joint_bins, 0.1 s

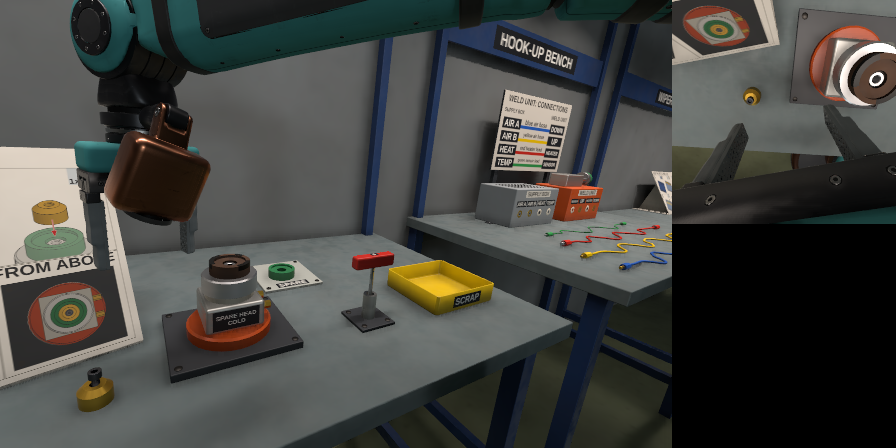R joints -57 2 97 0 81 -157, 399 519 166, -1 0 -100, 56 -83 0, 82. Camera -12 402 306, 94 -25 -24, -24 -97 7

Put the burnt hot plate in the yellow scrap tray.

135 126 127 128 130 128 189
